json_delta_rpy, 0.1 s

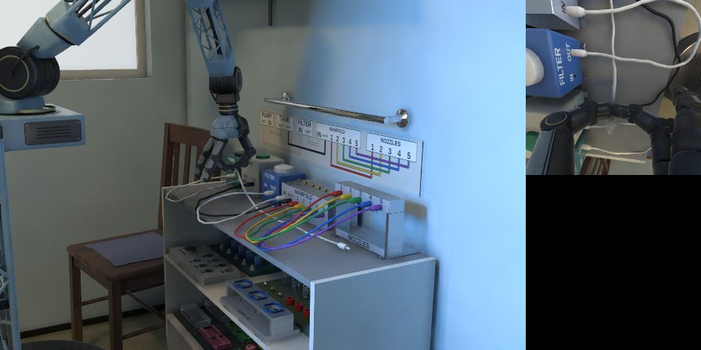R 641 -68 109, 9 0 -100, -99 7 -9, 0, tips 0 -12 158, 30 104 172, 0 6 160, -30 107 170. Camera -270 -1702 491, 52 83 -21, 85 -53 0

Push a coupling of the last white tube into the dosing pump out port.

{"arm": {"position": {"x": 0.7, "y": 2.6, "z": 24.7}, "rotation": {"roll": 0.9, "pitch": -2.5, "yaw": -2.9}, "thumb": {"thumb_x": 0.0, "thumb_y": 2.0, "thumb_z": -0.8}, "middle": {"middle_x": 0.0, "middle_y": -3.0, "middle_z": -1.9}, "ring": {"ring_x": 0.0, "ring_y": -2.0, "ring_z": 1.3}}}
